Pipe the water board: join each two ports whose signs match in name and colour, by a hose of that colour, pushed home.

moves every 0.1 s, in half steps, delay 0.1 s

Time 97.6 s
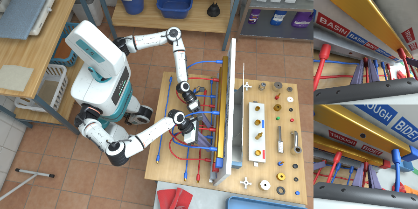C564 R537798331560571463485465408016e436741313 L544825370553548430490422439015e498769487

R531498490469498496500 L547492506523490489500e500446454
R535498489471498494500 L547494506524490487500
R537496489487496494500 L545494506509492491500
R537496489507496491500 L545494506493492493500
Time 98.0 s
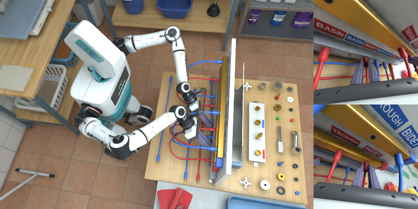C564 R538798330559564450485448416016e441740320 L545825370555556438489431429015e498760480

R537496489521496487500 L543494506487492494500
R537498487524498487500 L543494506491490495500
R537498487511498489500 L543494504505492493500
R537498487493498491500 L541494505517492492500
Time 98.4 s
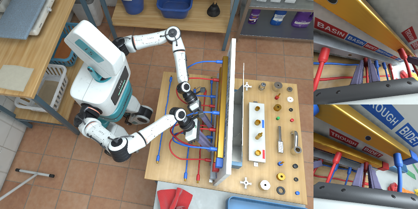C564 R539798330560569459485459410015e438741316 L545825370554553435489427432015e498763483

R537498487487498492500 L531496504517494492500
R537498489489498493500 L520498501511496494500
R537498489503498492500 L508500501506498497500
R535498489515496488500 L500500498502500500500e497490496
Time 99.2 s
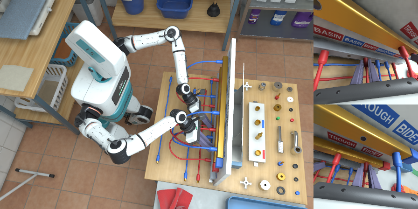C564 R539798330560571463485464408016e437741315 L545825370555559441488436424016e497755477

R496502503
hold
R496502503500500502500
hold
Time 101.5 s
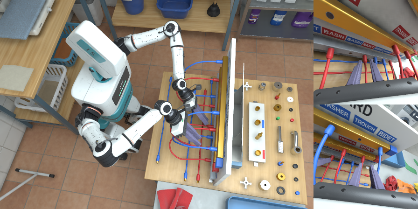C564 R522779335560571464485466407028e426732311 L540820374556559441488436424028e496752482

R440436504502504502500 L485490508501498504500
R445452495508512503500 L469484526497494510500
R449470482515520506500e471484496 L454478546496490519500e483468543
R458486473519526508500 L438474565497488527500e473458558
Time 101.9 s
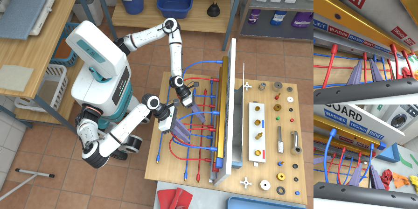C564 R509767335557574464480470407028e417727309 L534817378554561442494434425028e495749486

R463500466523532509500 L423472577498486533500e467462573
R471510465523532509500 L420474581498484533500e462470580
R475516467521532509500 L420476583498484533500e458478580
R479524466523532509500 L421478587496486535500e451490587
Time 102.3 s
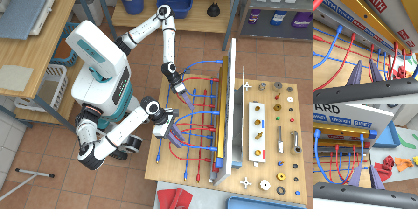C564 R501767328543583466460484410028e413726307 L518810395545571446518434427028e488741501

R483530466523532507500 L423482591496486535500
R487540465523534509500 L428488594498484534500
R491548465526536511500 L432492596497482537500
R495560462530540510500 L442502598495480541500
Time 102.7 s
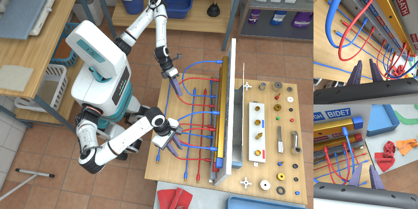C564 R497775320529592473438496421028e413730304 L501807415532580448543440433028e476743522

R499568464530542510500 L456510598495478541500
R505578463530542510500 L475520590493478541500
R509586464532542510500 L497530581493476541500
R514592466532544510500e519542487 L521542570493474541500
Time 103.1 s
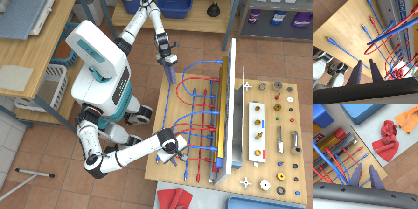C564 R498791312515598489416506446028e416738300 L493809436515584447570453445028e462759541

R516594468532544510500e521542491 L542552557493474539500
R518596469532542510500 L562558542493476537500
R520596471530540510500 L578562528495476535500
R520594471528540511500 L588562513498476531500
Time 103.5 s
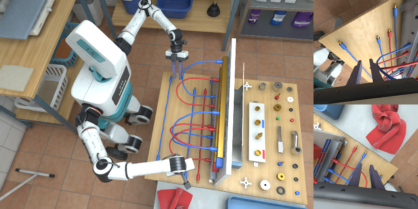C564 R501812305506599510403508479028e421748298 L504821447500583444589475463028e457767545

R519588473527538509500 L591560502500476528500
R515578476525534507500 L590554492501478524500
R511566478521530505500 L581546485503480520500
R508544487513520504500 L555530487504486514500
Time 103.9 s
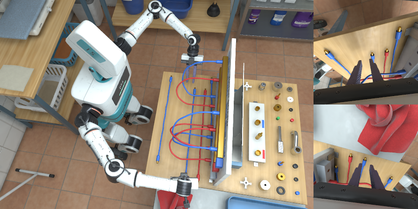C564 R505831299504596529400502508028e429762299 L524834447492582443598495479028e471763535

R505522493506510501500 L529514492503492506500
R502506498502504500500 L512504498
hold
hold
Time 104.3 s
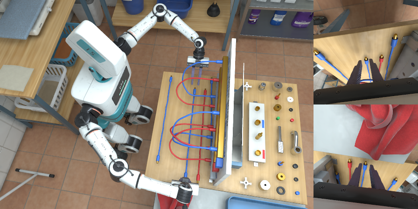C564 R506836298505594534401500516028e431767300 L529837446490582443599500484028e478763528

hold
R501506508 L499504490
R504514518 L497508478
R506524528 L494516467
R506530531 L495522460
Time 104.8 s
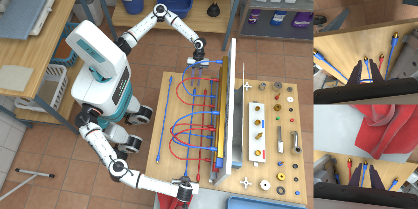C564 R506837300505594533401500515028e431767300 L529838444491582443599500484028e479763527

R505530522 L496524470
R501526510 L498524484e510498487
R501518504 L499518494e507498491
R500510500 L502510498
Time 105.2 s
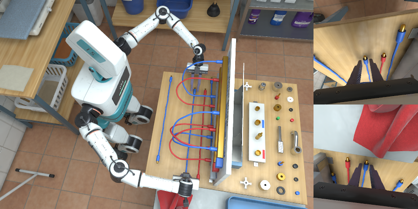C564 R507844305505594533401500515028e431770300 L528843437491582444599500484028e482763523

hold
R500502500
R500500500500500500472 L500500500500500500472
hold
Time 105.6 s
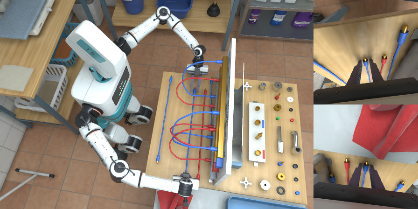C564 R507845305505594533401500515028e431770300 L528844437491582443599500484028e483764523

hold
R500500500
hold
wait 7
R500492500 L500492500
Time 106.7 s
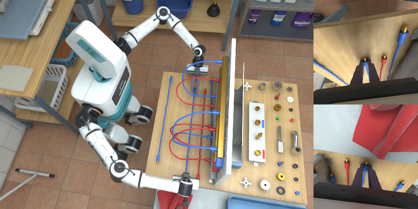C564 R507845305505594533401500515016e431770300 L528845437491582443599500484016e483764523

R498482500 L496482501
R484474504 L482474504
R465472509e456468473 L465472511
R435478515e430470459 L438478518e460506546
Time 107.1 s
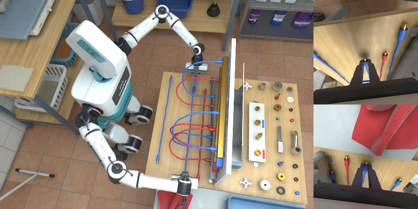C564 R505841305505594533401500515016e429768298 L526840437491582443599500484016e481762525

R412486522 L416488523e445518558
R402494525 L404494525e437522559
R400496525 L400494525500502502500e433528555
R398496525 L401496527e428534552
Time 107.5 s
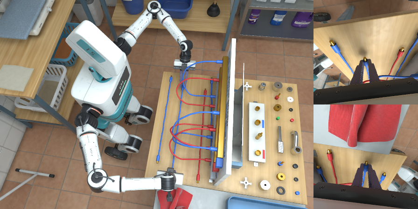C564 R486838310506594533401501516016e410763289 L507838442491582443599499484016e469765537

R398498525502502502500 L403498527
R404500525 L408500524
R414506521 L418506521
R441518514 L442520516
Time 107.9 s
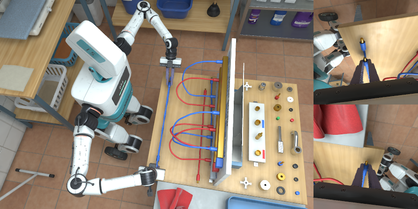C564 R464838316507594533401501517016e388766284 L486837448491582443599500484016e452773547

R469528506 L469530510
R486530502 L488530504
R496524501498500502512 L496524501502500500512
R500514500 L500512500
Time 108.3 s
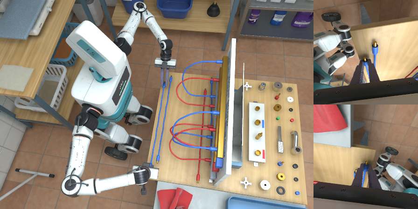C564 R458844318506594534401500516016e380769284 L479843450490582444599500484016e445777550

R502504500498500500500 L500504500504500499500
R500500500490500501500 L500502500514502498500
R500502500478500503500 L500504500526502497500
R500504500466500504500e533480502 L500506500539500493500
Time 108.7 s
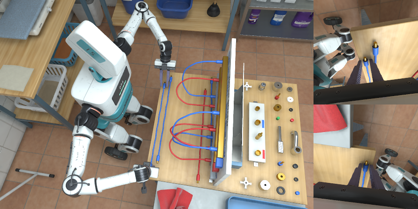C564 R458845318504596528401500517028e382769284 L479845450491586450599500483028e448775549

R500502498461500507500 L500504500551500491500
R500500498457500508500 L502502500555500491500
R500502500457500508500 L502502500555498491500
R500498500456500506500e577468518 L502500502553498491500
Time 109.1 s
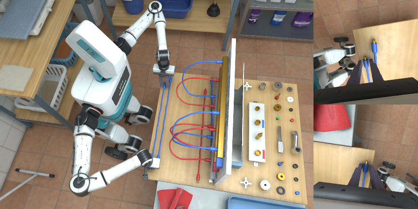C564 R458846318499600497401500517028e391764285 L479846450497599487599501483028e471764535

R500496500456500506500 L500500502553500491500
R500496500457500508500 L500498500555500491500
R500498500457500508500 L498496500555500491500e553468336
R500496500457500508500 L498494500553502491500
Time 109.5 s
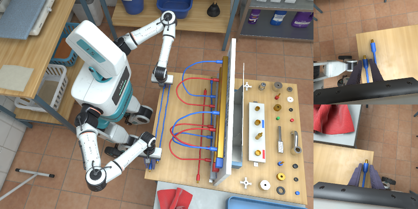C564 R458845318494593464401500516028e410758290 L480845450504596529599500484028e492753503

R498494502459500507500 L498492500551502491500
R500494502469500506500 L500494498541500493500
R500496502478500503500 L500494498530500496500
R498498500488500502500 L498496500516500498500
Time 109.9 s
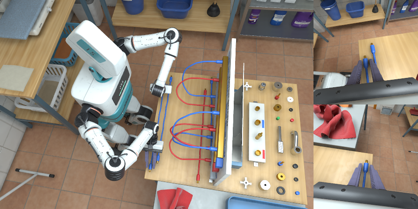C564 R458844318490579439401500516028e429756301 L480844450510579560599500484028e496752472

L500500500
R500500500
R500500500500500500500
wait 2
R500502502 L500500498500502500500
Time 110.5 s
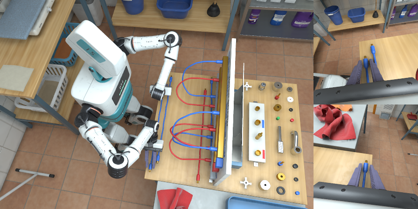C564 R458844318490577436401500516028e432756303 L479844450510576564599500484028e496753467

R500504502500500502500 L500502498
L500504500500502500500
R500504500 L500504500
hold
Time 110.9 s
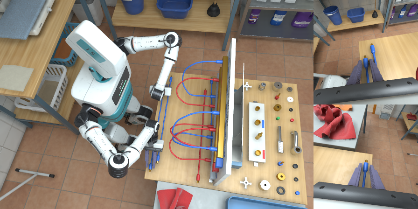C564 R458844318489576437401499516028e433756303 L479844450511576564598500483028e496754466

L500502498
R500500500500500500472 L500502500500500500472
hold
hold
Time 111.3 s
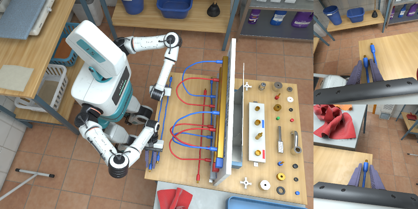C564 R458844318489576436401499516028e433757303 L479844450511576564598500482028e496754466

hold
hold
hold
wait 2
R500490500 L500490500
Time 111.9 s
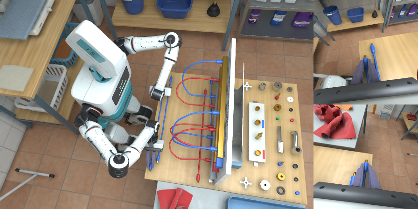C564 R458844318489576436401499516015e433757303 L479844450511576564598500482016e496754466

R500476500 L500476500
R500452500e486466500 L500452500502500500500
R500434502500498500500 L502430502504502499500e485450510
R502430512498490502500 L511412507502512500500e472422520
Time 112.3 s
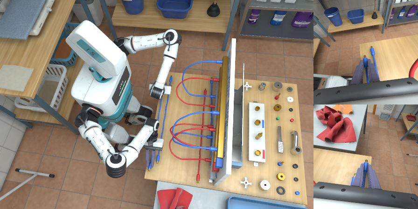C564 R458837318490577437401500516015e431753303 L480837450512576564598500482016e495751468

R503436526496480503500 L518402512496522501500e461408541
R508452549497468504500e513452537 L524398513488534500500e449402569
R511468569499460504500e527450553 L528394512484544500500e444420596
R516476589501456504500e536460562 L531394506484548500500e437434601
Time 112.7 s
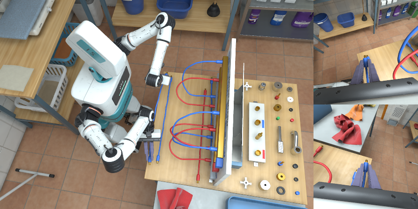C564 R459824326500575434400497496015e430743307 L484814452525580555592498461015e487731478

R523482602503454504500e538454578 L534396498488548500500e438452593
R530486609503456504500e537460584 L537398487492546499500e453476575
R541488610503456504500e536480576 L540406479494546499500e467494559
R554490608503454504500e533494564 L544416470497544496500e481500539
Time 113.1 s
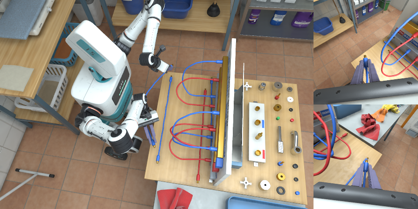C564 R465820349521576438407495463015e439733324 L491791451542584534572493431015e474721499

R564490603503454504500e528500557 L548422465501542494500e491500521
R575492593503456504500e524502547 L555432460503542494500e498502512
R586494584501456504500 L561444458503542494500e503504506
R598494570499456504500 L569456455505542491500
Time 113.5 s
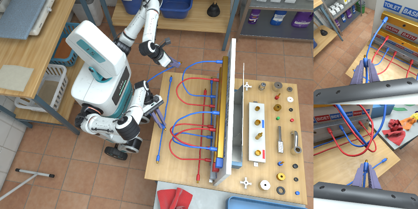C564 R480818371538577449426492433015e446733338 L503775443553582519546491411016e472721505

R606496557497458504500 L572464452507540491500
R613498544496458503500e519530506 L574474452507538491500
R615502533496458503500 L577482454507538491500
R618506525496460501500 L579490455507538491500
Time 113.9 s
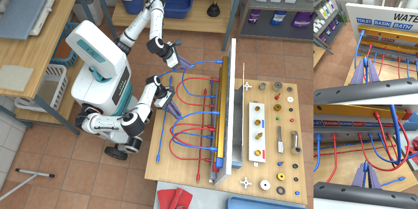C564 R504818383549578461452487413016e450737343 L519767432562578506516494402016e475723503

R617512517494462499500 L579498457507536491500
R612520510494466499500 L580508461505534491500
R603528505496470499500 L574516466505528491500
R581532500498480498500 L560522478503518494500
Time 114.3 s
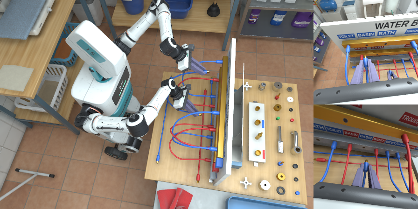C564 R529821387557577472477483404016e454744344 L537768423566575492490499401016e480729502

R554530493500490498500 L543524486500510498500
R529520494500496498500 L525516493
R512508496 L510508497500500500500
hold
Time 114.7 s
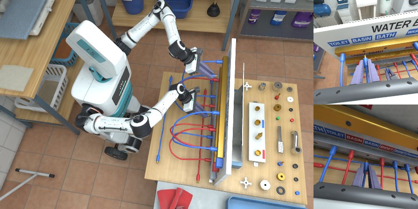C564 R540826387560576476484482403015e457751346 L545772420567574489483500401016e483733501

R499502496
R500502498
L500500500
hold
R506498499 L506500499501500506500
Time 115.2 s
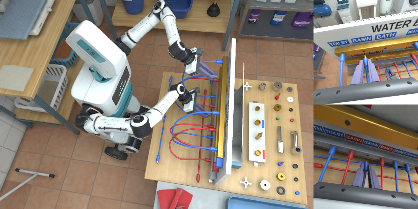C564 R540826387560576476484482403015e457751345 L545772420567573489483500401016e484733500

R514496496500500498500 L514500500499500510500
R518496496 L520500499502500514500
R518496496 L520498497502500514500
R512498498 L512498498501500508500
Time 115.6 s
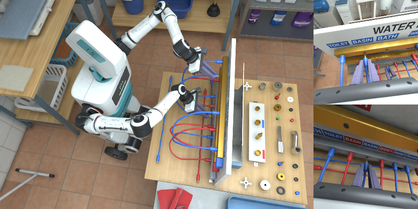C564 R542826386561576476484482403015e457752346 L548772420562578490483500401016e485733498

L504500499500500502500
hold
hold
hold
R500498498
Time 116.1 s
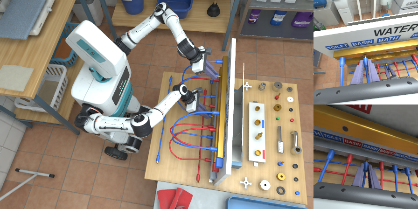C564 R544826386561576476484482403015e457752347 L550772420559580490483500401016e485733496

R502498498 L502500502
R508498497 L508500499
R512500498500500498500 L514500498
R516500496 L516500498
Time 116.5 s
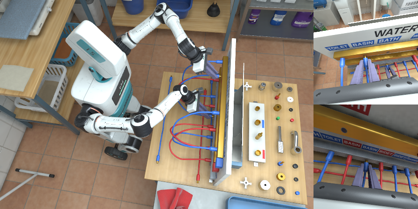C564 R545825386561576476484483403015e457752346 L551772420559580490483500401016e485734496

R517498494500500498500 L520500499500500498500
R517498494499500496500 L518500500
hold
hold
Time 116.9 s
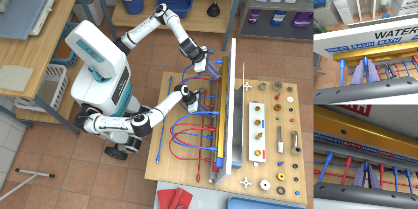C564 R546825385561575476484483403015e458753347 L552772420558581490483500401016e486734494

L512500500
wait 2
L520500501487498496500
L528500500475498497500
L534498502469498498500
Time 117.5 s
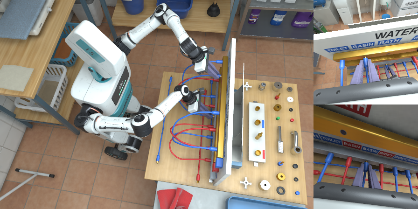C564 R546825385561575477484483403015e458753347 L552772420558581487483497401016e486735496

R511498494 L539498503471496496500
R517496492509500495500 L541498503487496492500
R525496489521500491500 L539498503507496489500
R530496486527502488500 L539498503520496485500
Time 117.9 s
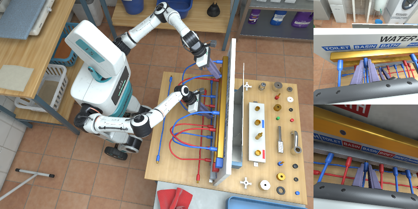C564 R546825385562576479484486402015e457754345 L554772419555579473483480404016e486739502

R536494483526502486500 L541498503524496485500
R538494481511502489500 L541498503510498487500
R540494481489502491500 L541498503492498489500
R542494480473504493500 L541498503487498492500
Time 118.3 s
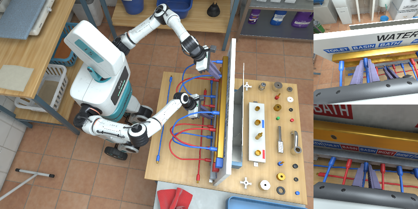C564 R547825385564576493485504401015e455755337 L554772419557580485483494402016e487736496

R542494480471504494500 L541500503489498491500
R540496481487502492500 L541500503503498490500
R536494481503500490500 L539500503515498488500
R536494481509500489500 L531500502515498490500
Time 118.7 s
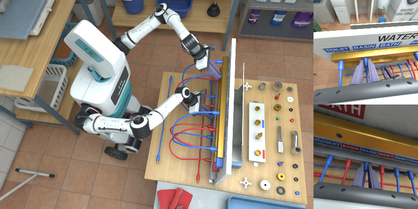C564 R548825385562576481484489402015e458755344 L554772419557580482483490402016e487737497

R536494481507502489500 L518500502511500492500
R536494481493502491500 L508502501505500495500
R534494483481502494500 L498502500504500497500
R526494486479502497500 L498502500502500500500
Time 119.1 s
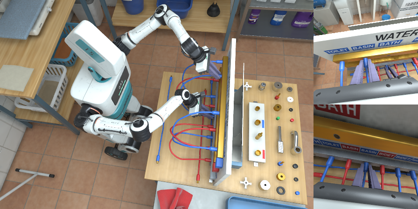C564 R548825385563576484484493402015e457755343 L554772419558580489483499401016e487735494

R517496490485500496500
R505498495494500497500 L498502500
R498500498498500498500
R496500501498500500500
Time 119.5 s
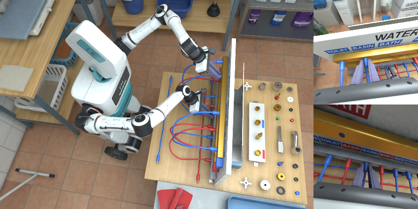C564 R548825385561576477484483403016e458754347 L554772419559580490483500401016e487735494

hold
L498502500500500502500
Le496494499
hold
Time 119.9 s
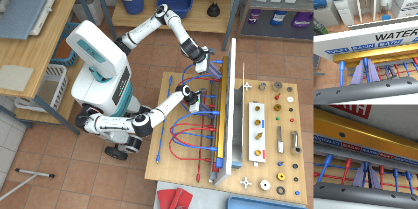C564 R548825385561575477484483403016e458754347 L554772419559580490483500401016e487734494

hold
R494500501500500502512 L496502501500500502512
hold
hold
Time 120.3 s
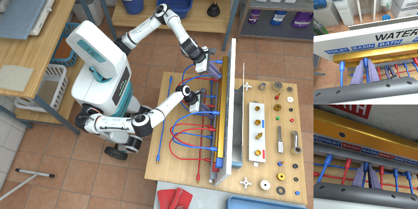C564 R548825385561575477484483403016e458754347 L554772419559580490483500401016e486734494

hold
hold
hold
hold
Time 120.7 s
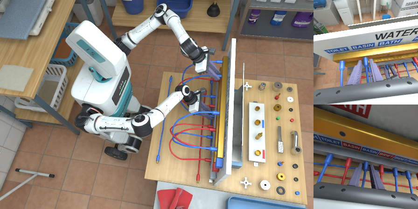C564 R547825385561576477484483403028e458754347 L553772419558581490483500401028e486734494

L500500500
hold
R496496501 L496496501
R490488503 L492488501
R477472507 L480474503
R461456511 L471462506
